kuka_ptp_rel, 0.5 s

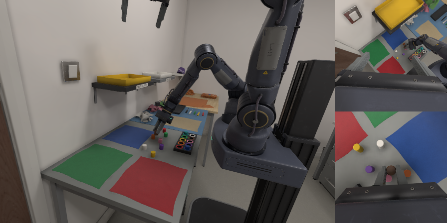R joints -50 76 -56 107 -73 -49 57, 496 -18 80, 30 41 -86, 82 -58 0, 24. L joints -5 6 0 61 4 89 -44, 477 245 606, 40 -41 -82, -71 -71 0, 110. Torso joints 539. Base. Camera 201 780 480, 27 -91 -31, -95 -31 8

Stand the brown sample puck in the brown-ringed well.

R: PTP_REL {A1 2.57, A2 -2.56, A3 -3.25, A4 17.19, A5 2.55, A6 -10.71, A7 -25.14}
R: GRIP(18.7)
L: PTP_REL {A1 -0.01, A2 0.07, A3 0.01, A4 -0.18, A5 0.00, A6 0.11, A7 0.02}
